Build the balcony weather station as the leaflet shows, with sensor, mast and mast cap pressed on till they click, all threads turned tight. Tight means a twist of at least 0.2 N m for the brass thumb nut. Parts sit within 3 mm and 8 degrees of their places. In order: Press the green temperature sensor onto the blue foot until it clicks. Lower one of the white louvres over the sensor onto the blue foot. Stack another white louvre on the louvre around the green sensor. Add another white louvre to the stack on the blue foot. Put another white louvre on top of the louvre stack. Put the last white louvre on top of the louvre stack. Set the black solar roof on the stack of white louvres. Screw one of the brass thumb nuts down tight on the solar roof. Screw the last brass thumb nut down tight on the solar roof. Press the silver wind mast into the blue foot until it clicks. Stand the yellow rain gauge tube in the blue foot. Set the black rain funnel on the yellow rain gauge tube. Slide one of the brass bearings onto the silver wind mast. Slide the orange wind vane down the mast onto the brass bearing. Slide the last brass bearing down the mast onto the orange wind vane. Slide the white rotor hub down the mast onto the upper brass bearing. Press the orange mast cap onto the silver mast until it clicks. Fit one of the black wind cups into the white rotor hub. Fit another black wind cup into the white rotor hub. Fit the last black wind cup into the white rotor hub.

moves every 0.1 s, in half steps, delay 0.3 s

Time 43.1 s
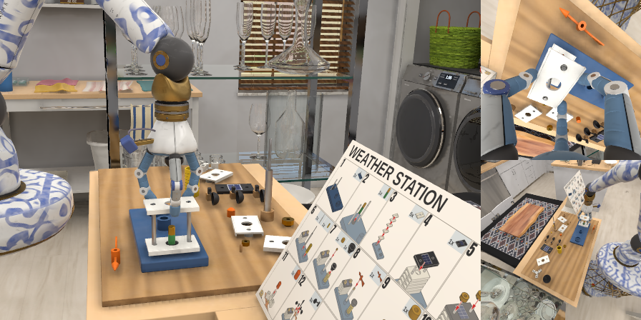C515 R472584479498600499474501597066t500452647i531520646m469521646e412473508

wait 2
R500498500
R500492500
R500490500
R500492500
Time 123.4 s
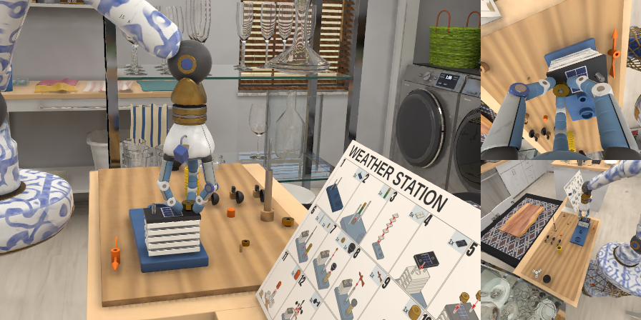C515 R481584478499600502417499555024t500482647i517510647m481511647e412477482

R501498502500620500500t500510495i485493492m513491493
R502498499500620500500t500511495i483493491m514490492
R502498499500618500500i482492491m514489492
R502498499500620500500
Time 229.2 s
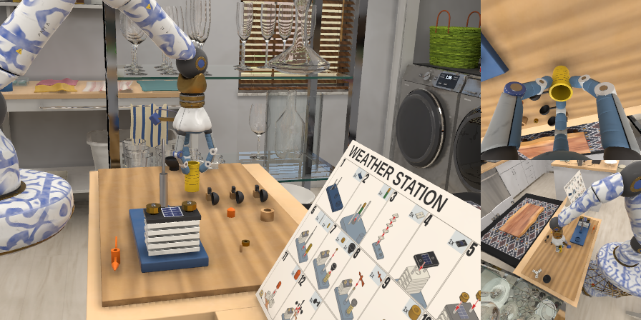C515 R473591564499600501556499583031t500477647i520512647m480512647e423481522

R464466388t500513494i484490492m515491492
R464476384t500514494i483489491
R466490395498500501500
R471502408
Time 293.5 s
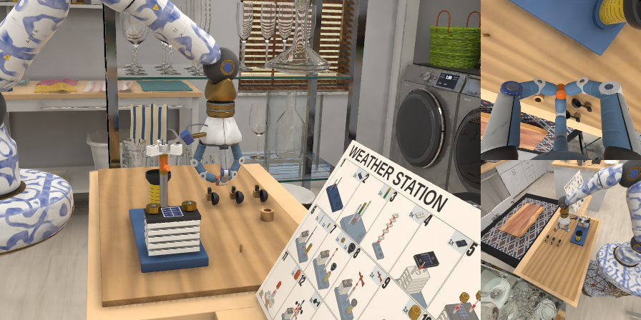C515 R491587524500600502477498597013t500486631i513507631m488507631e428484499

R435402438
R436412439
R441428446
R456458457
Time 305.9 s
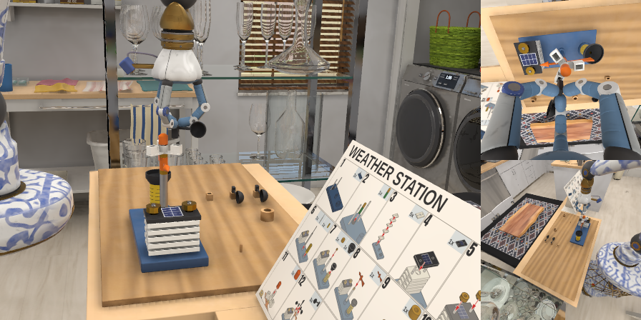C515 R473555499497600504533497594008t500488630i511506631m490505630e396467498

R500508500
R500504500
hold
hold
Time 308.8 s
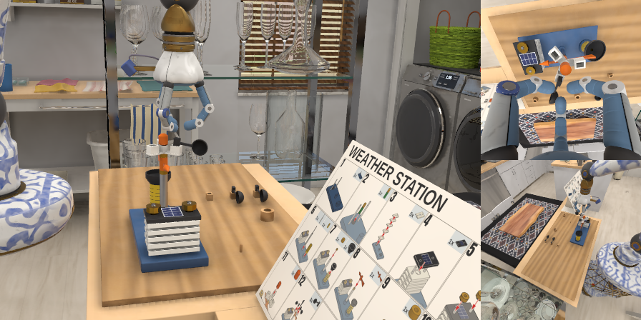C515 R474554500498600503538498593022t500481633i517509632m484509632e396467499

R548556608506550498500
R546562609506550498500e570530513
R544566606504550499500
R544570603506550498500
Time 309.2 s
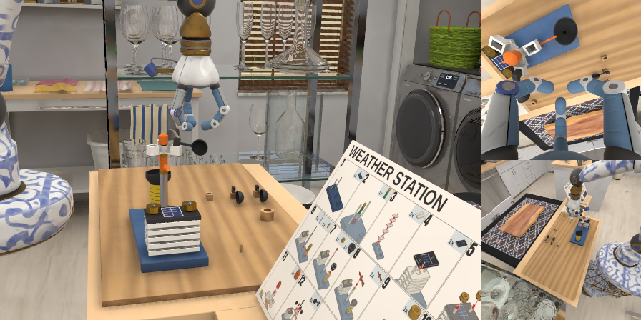C515 R481559518499600505563497577024t500480633i517510633m483510633e404470500

R544574603506548498500
R541576598506544498500
R539580592506542498500
R535580583506538498500
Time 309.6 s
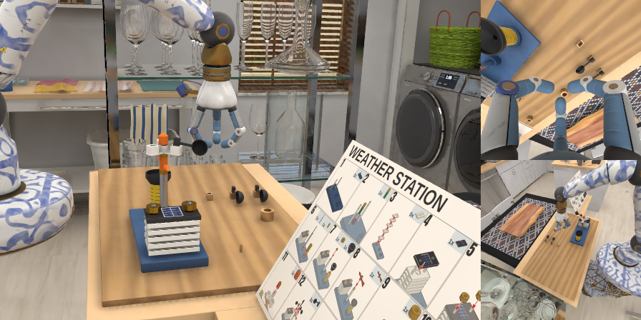C515 R491574541500600508587496549024t500480633i517510633m483510633e420477505

R524570556504526499500
R514558531503516498500
R507538514503508498500
R503522505
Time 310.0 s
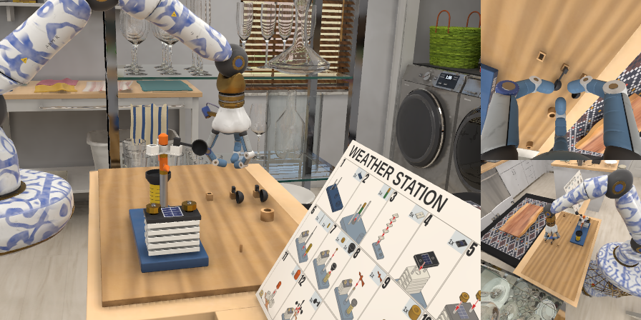C515 R498591559501600510598497522024t500480633i517510633m483510633e433489516

R500510500
R499506498
hold
hold
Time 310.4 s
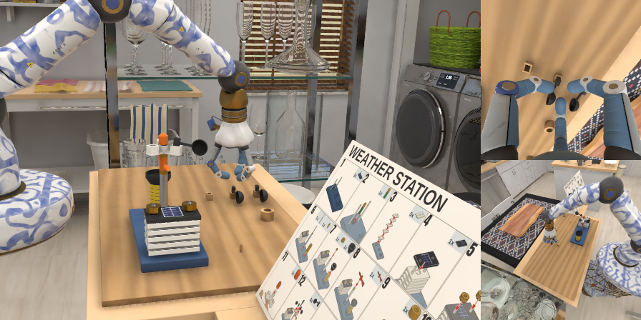C515 R500599562502599511599496516024t500480633i517510633m483510633e437494520

hold
R499518496t500501500i499500500m501500500
R498536494t500503499i496498498m504498498
R499536496t500502500i498499500m502499500
R500526500t500501499i498499499m502499499
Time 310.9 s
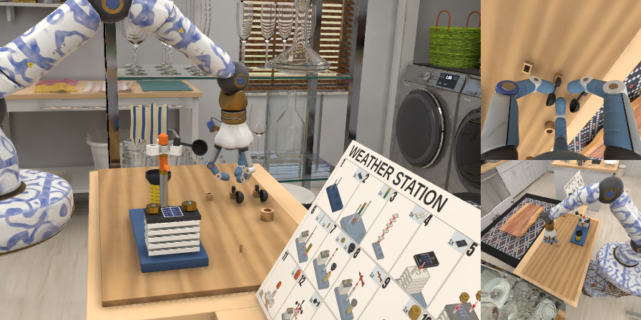C515 R499599562503599511599496516024t500480633i517510633m483510633e437494520

R498514501499500498500t500504498i495497497m505497497
Rt500499500i499500500m500500501
Rt500502499i497498498m502499499
Rt500502499i496497498m503498499
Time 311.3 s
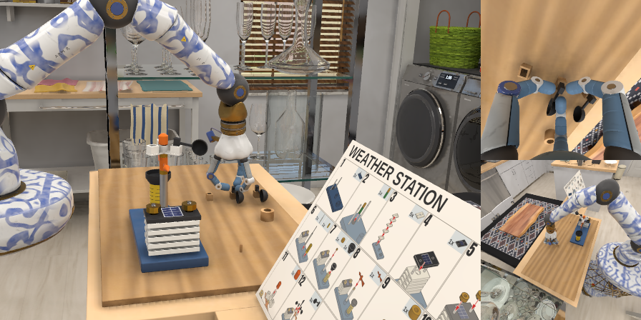C515 R499606561502599511599496516019t500482632i515509632m485508631e440497520

Rt500505497i493496495m506497497
Rt500504498i493496496
Rt500505499i492495496m506497498
hold
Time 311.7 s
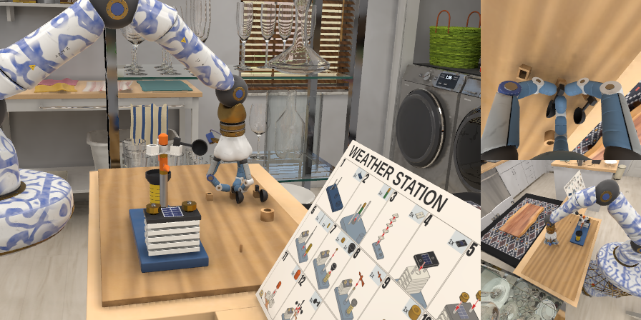C515 R499606562503599511599495516013t500484631i513508631m489506629e440497520

Rm506497497
Rt500503498i492495494
hold
hold
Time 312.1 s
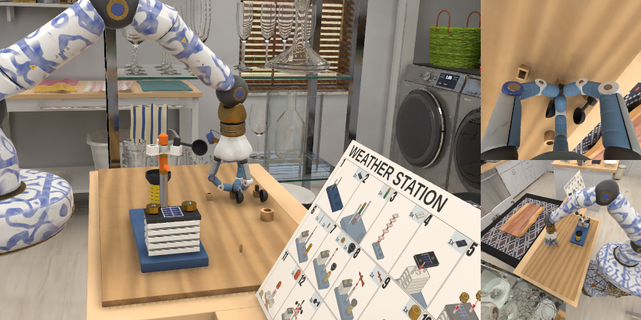C515 R499606562503599511599495516008t500488630i511507631m491505629e440497521

R499486498
R499470498
R497454495501506502500i492496494
R492446488499518503500
R481432469499548506500
R467422452500578510500
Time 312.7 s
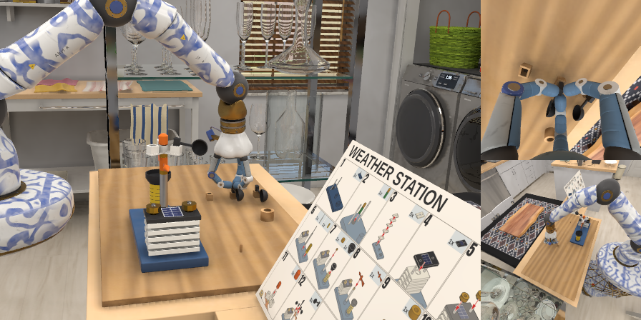C515 R499603562503599511599495516008t500488630i511506631m491505630e438496520

R460422442500592510500
R461428440498596511500
R461432440498598511500
R461436440497598509500
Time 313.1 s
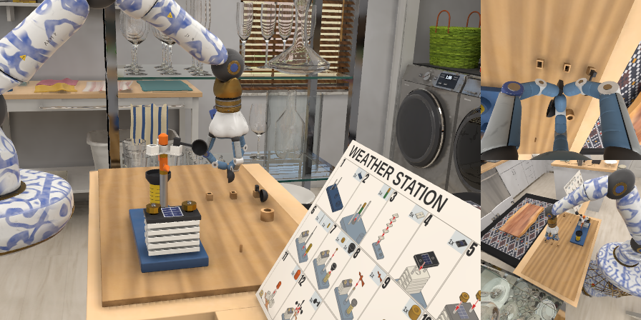C515 R495589555502600509598499482008t500488630i511506631m491505630e430486518

R460438438497600509500
R460442438497598509500
R460444438496598508500
R460446438496600508500
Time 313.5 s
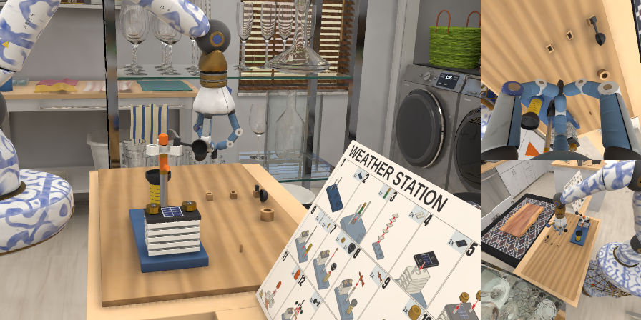C515 R487575542501600507562505422008t500488630i511506631m491505630e416476517

R459448441496598505500
R461450440495598506500
R461454440495598506500
R462458438493598505500
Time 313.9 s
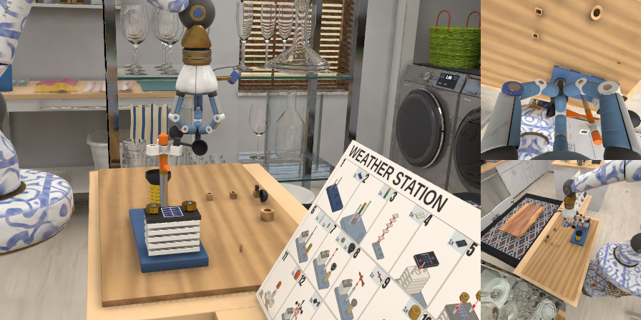C515 R478562529499600504493504400008t500488630i511506631m491505630e403469514

R461464440493596505500
R463472443493592505500
R472492456495572503500
R482510471497548502500
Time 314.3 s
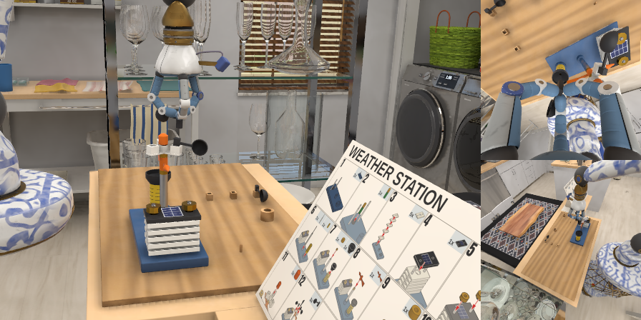C515 R470552516498600502429500430008t500488630i511506631m491505630e393466510

R491516484497524502500
R497516495
R500510500
R500504500
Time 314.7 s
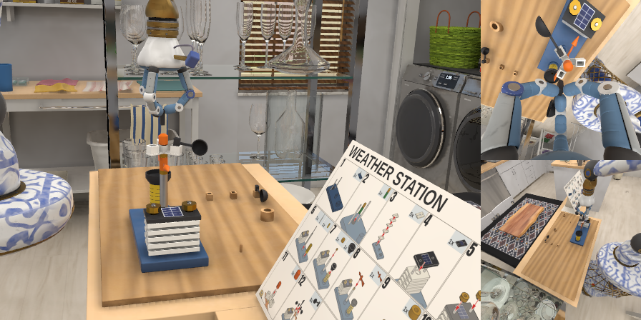C515 R464550506497600500403497477008t500488630i511506631m491505630e387465508

R500502500
hold
Ri492497495m506498496
hold
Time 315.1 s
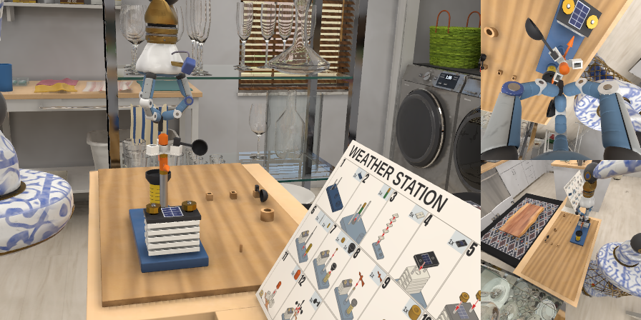C515 R463552506496600499402496480008t500488630i511506631m491505630e388465508

R500500500
R501508502501502497500
R502516503502504496500
R501518504502504496500
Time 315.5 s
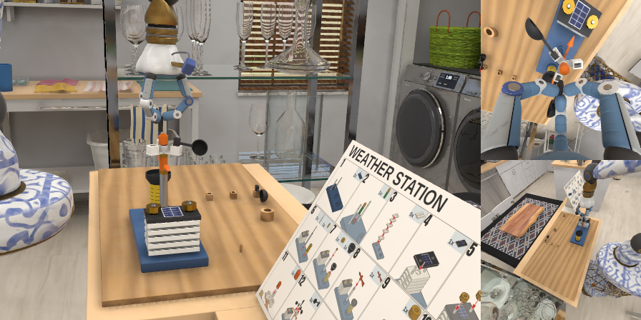C515 R463552506496600499402496480008t500488630i511507631m491505630e388465508

R501516502502502496500
R500514500
R500512500
R500508500
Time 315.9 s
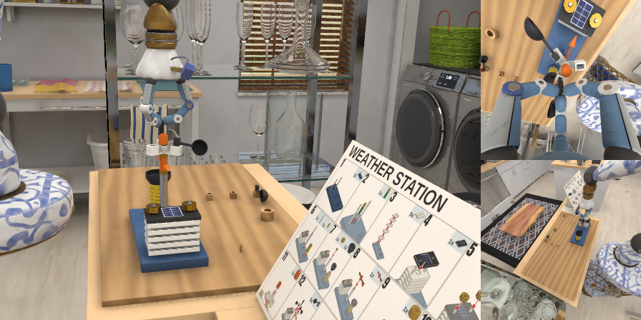C515 R464555506498600500402498482008t500488630i511507631m491505630e388465508

R500504500
hold
hold
R500508500500498500500
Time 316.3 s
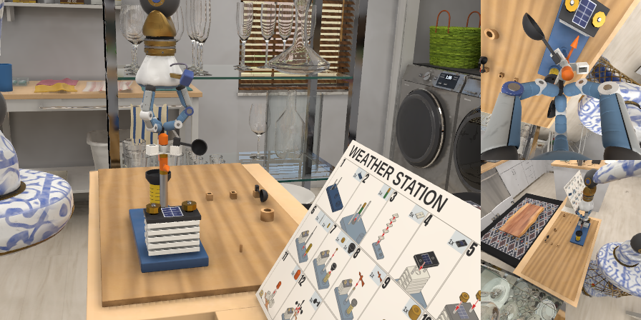C515 R464558506499600501402499482008t500488630i511507631m491505630e388465508

R498516501500496500500
R500514500500496500500
R500508500
R500506500
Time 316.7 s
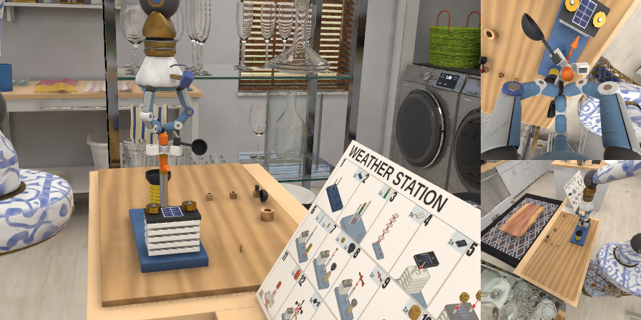C515 R464559506499600501402499482008t500488630i511507631m491505630e389465508

hold
R500500500
hold
hold
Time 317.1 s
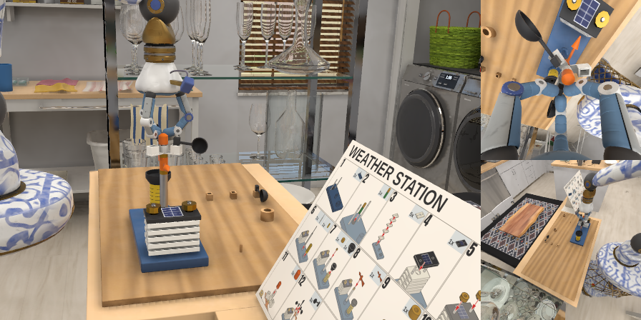C515 R464561506499600501402499480008t500488630i511507631m491505630e389465508

Rt500502499i496498498m503499498
R501498502t500500501i499500500m501500500
R501496502t500499500i501500500m499500500
R501492502
R501490502t500499499i501500499
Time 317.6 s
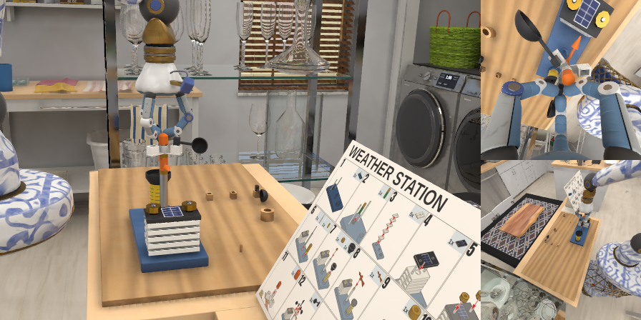C515 R464561506499600501402499480008t500488630i511507631m491505630e389465508

R500490500t500498500i501501500m499501500
Rt500496500i503502500m497502500
Rt500497500
Rt500498501i502501501m496503502
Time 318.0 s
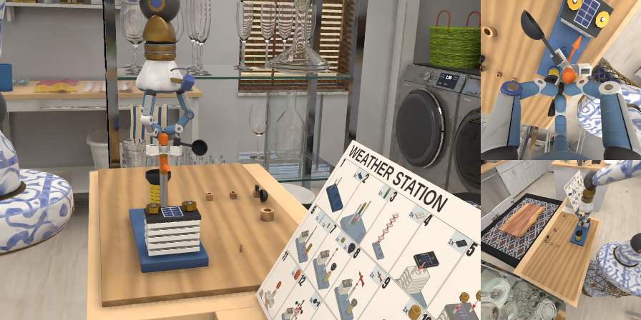C515 R464560507499600501402499480010t500486630i512507631m490505630e389465508

Rt500498501i502501501m497502502
R500496500t500498502m497502502
R501478502500498500500
R503462505500492500500t500498501i502501501m498501501
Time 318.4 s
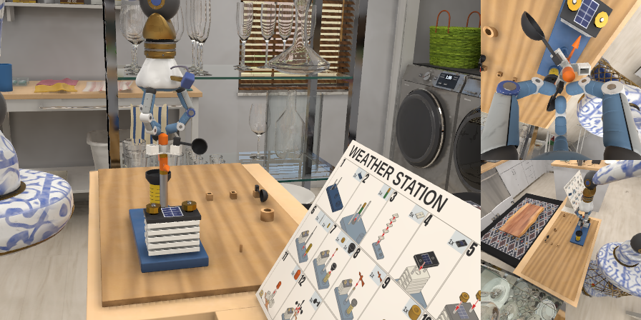C515 R464559507499600501402499480017t500483631i515509631m487507630e389465508

R518470522500466500500m498501501
R537488543502436499500
R551508557502414499500
R556520564503404498500
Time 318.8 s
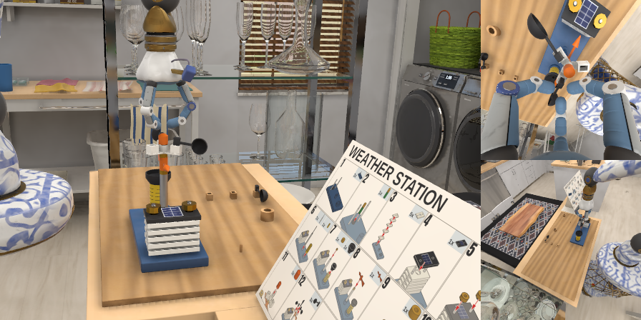C515 R464555507499600501403499477022t500481633i516510632m484509632e387465508

R557530568503400498500
R555536566504398495500e562522513
R558540567504398495500e562524508
R557542565503400493500
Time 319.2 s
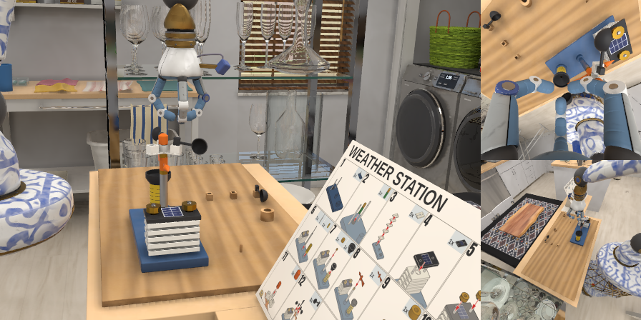C515 R474555519499600502432501427024t500480633i517510633m483510633e397467512

R558546567503398493500
R558548567503398493500
R558550567504398492500
R558554567503398491500
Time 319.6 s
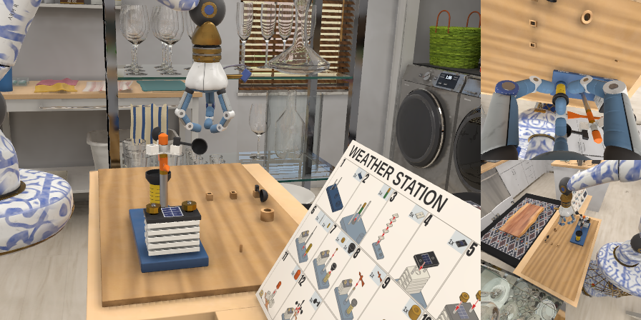C515 R486564533500600504501504400024t500480633i517510633m483510633e411473515

R558556567503398491500
R558560567502398492500
R560568566500400490500
R556574564502404489500
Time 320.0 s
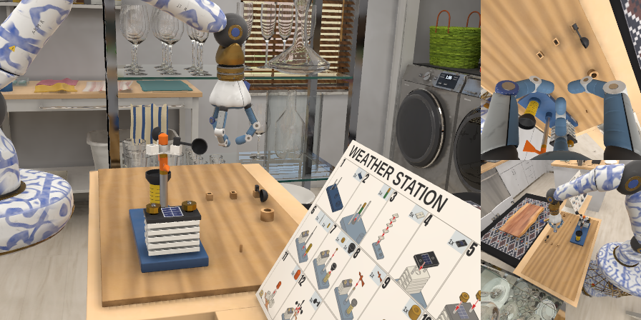C515 R498574548501600506570504429024t500480633i517510633m483510633e426482518

R543570548503428491500
R528560530502454492500
R513540515501476494500
R503524505
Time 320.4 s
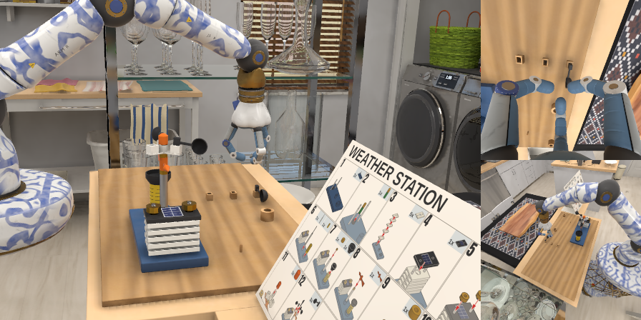C515 R510589562501600508600499495024t500480633i517510633m483510633e440498522

R500512500
R500506500
hold
hold
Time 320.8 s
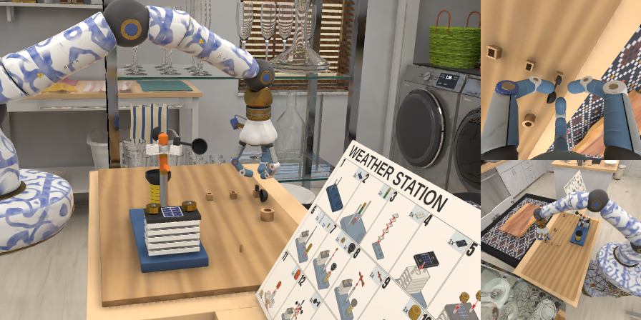C515 R514598566502600510598496517024t500480633i517510633m483510633e445506524

hold
R499520498t500501500i499499500m501500500
R499538496503500501500t500503499i496498498m504498498
R501538497t500503500i498499500m502499500
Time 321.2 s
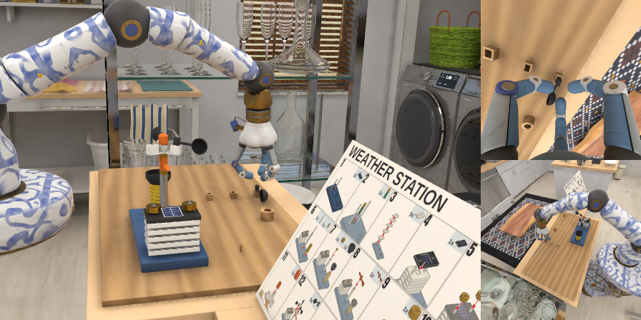C515 R514599566503599510599496517024t500480633i517510633m483510633e445506524

R499524498t500502499i498499499m502499499
R499512498t500504498i495497497m505497497
R500504500t500499500i500499500m501500500
Rt500502499i497498498m503498498
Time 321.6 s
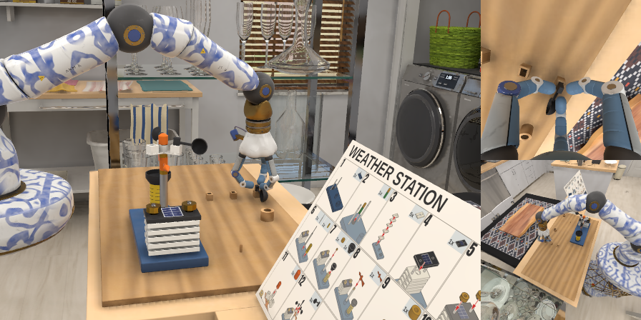C515 R514606566502599511599496517019t500483632i515509632m485509632e446509524

Rt500503499i496497498m504497498
Rt500506498i493496496m507495496
Rt500505498i493496496m507495496
Rt500505498i493496496m506495496
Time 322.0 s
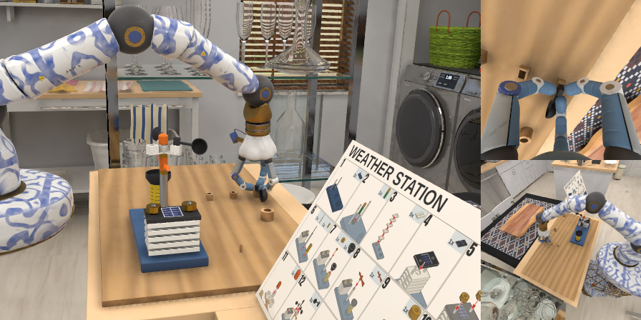C515 R514607566503599511599496517014t500484631i513507631m488508631e447509524

Ri493496496
Rt500505498i492495496m505495497
hold
Rt500505497i492495495m505495496
hold
R499498498
R499486498
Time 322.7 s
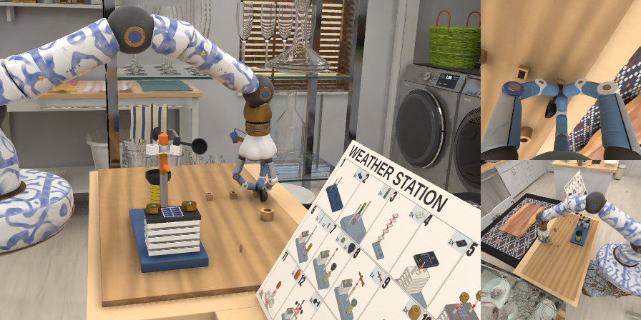C515 R514607566503599511599496517008t500488631i510506631m491507630e447509524

R498468497500502500500
R495450493t500504498i494496496m504496497
R491440487498506501500t500503498i495497497m502496498e484468484
R475426467498514501500
R457412445499522503500i495496496m503497498
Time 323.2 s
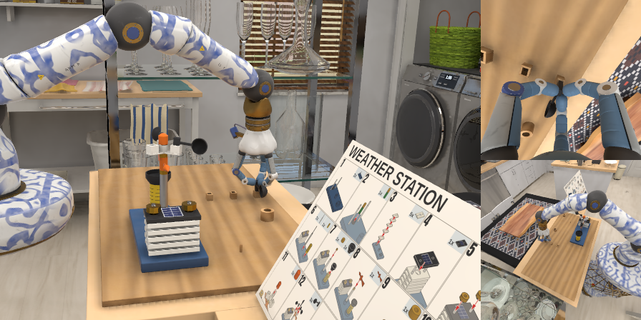C515 R514602565503599511599496516008t500488631i510506631m491506630e446508524

R445406427499530503500
R439410418498534504500t500504497i495495495m505497496
R435418413498534504500t500505497i494495495m505496496
R433422410498536504500i493495494m506496495
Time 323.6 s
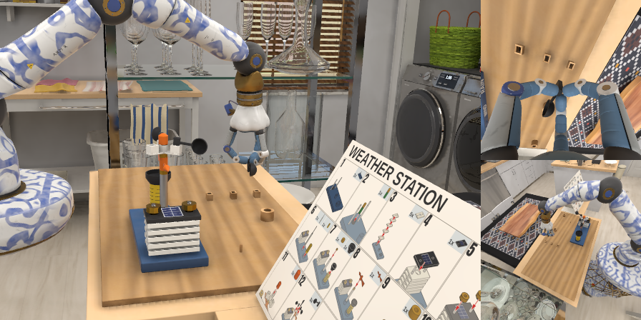C515 R507585557504599510600496504008t500487631i510506631m491506631e439495518

R431426407498538504500m506496496
R428430406497538507500
R428434406497538507500
R429436403498540504500
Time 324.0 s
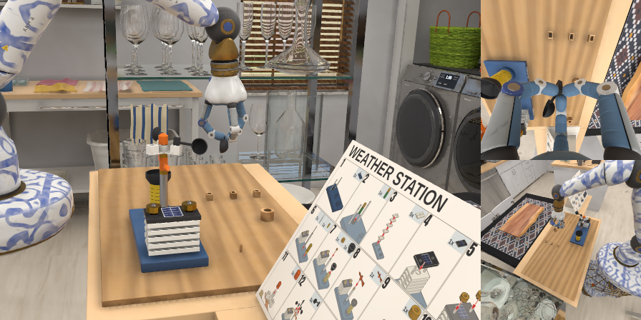C515 R494568538505600508597497477008t500487631i510506631m491506630e420478510

R426442400497542502500
R425450401498540504500
R428462406498540504500
R434478412498536504500
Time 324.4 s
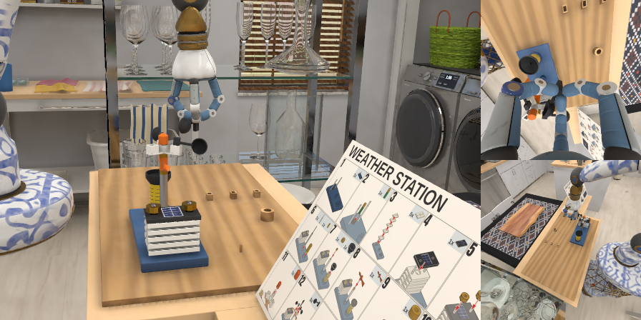C515 R478554517505600505587498450007t500487631i510506631m491506631e400468506

R452504434498526501500
R473524460498516501500
R488528482t500506496i494494494
R497520495499504503500t500504498i497495497m503498498
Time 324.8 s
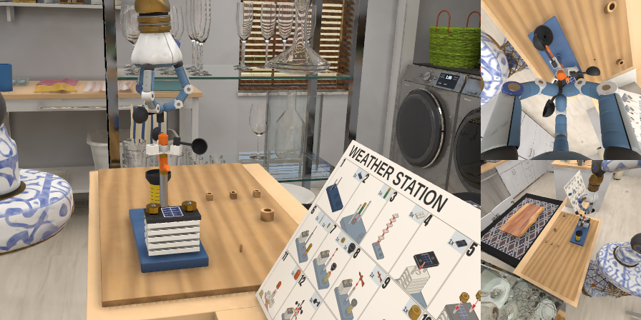C515 R464547498505600503570498429007t500487631i510506631m491506631e383464506

R499512498
R500506500
hold
hold
